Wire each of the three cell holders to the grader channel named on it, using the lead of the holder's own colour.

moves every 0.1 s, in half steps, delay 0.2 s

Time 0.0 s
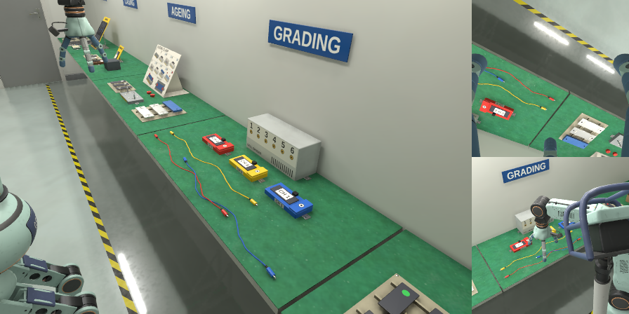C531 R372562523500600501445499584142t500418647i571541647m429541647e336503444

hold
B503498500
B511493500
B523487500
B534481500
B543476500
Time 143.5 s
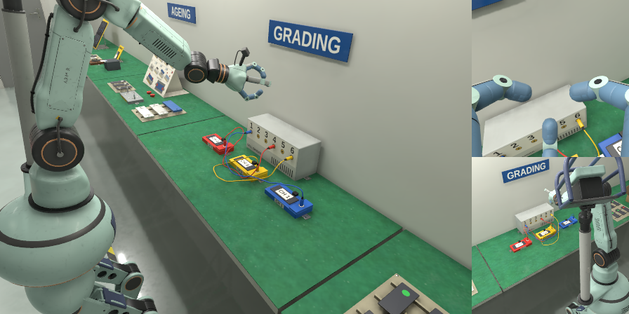C531 R529573509592527528503567425045t500470632i526515632m473515633e412507452

hold
hold
hold
hold
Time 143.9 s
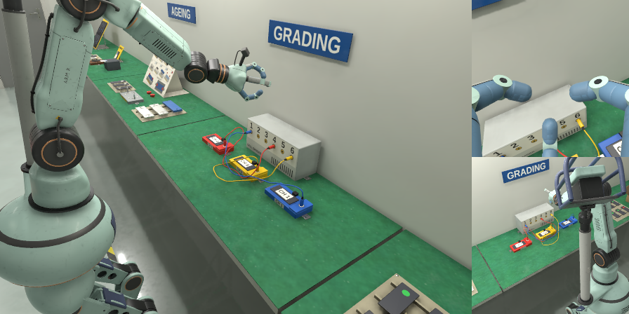C531 R529574509592527528503567425045t500470632i526515632m473515633e412508452

hold
hold
hold
hold
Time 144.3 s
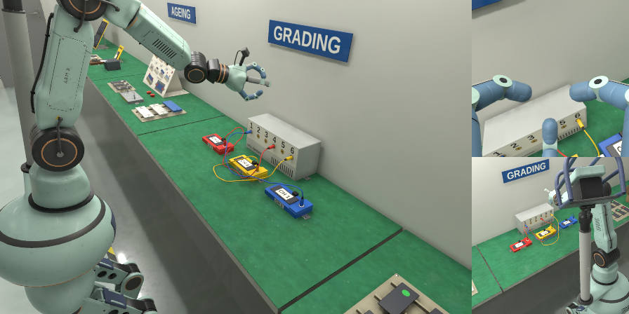C531 R529574509592527528503567425045t500470632i526515632m473515633e412508452

done
